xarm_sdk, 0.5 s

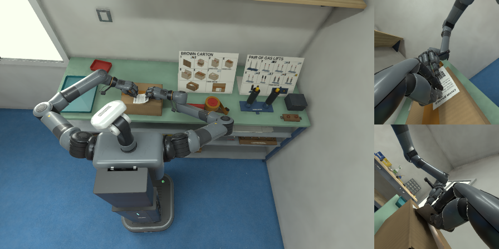R 511 -33 980, 27 75 -61, -4 64 77, 0, tips 17 39 123, 24 51 124, 6 51 125, -13 50 120. L 521 53 975, -5 -46 -89, 9 88 -46, 0, tips 16 -40 123, 24 -52 125, 6 -50 124, -13 -51 121. Base. Camera -305 -168 2044, 49 -9 -86, -4 -100 8
right.set_servo_cartesian([511.4, -32.8, 980.0, 128.1, 11.4, 169.2])
right.set_gripper_position(0)
right.move_thumb(16.9, 39.1, 122.6)
right.move_index(23.9, 51.5, 124.2)
right.move_middle(5.6, 51.4, 124.5)
right.move_ring(-12.8, 49.8, 119.7)
left.set_servo_cartesian([520.5, 52.9, 975.5, -152.5, -0.3, 174.0])
left.set_gripper_position(0)
left.move_thumb(16.2, -40.5, 122.9)
left.move_index(23.9, -51.5, 124.7)
left.move_middle(5.6, -50.2, 124.2)
left.move_ring(-12.9, -51.1, 121.0)
base.move(0.0, 0.0, 0.0)

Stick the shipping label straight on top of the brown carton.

right.set_servo_cartesian([511.8, -34.5, 975.9, 128.9, 11.6, 169.4])
right.set_gripper_position(4)
right.move_thumb(19.1, 48.7, 119.5)
right.move_index(23.2, 45.5, 122.0)
right.move_middle(5.6, 48.3, 122.8)
right.move_ring(-12.7, 49.8, 119.7)
left.set_servo_cartesian([520.4, 51.3, 953.8, -152.5, -0.3, 174.1])
left.move_thumb(18.4, -54.5, 117.8)
left.move_index(23.4, -42.1, 120.8)
left.move_middle(5.6, -46.6, 122.3)
left.move_ring(-13.4, -51.0, 121.0)
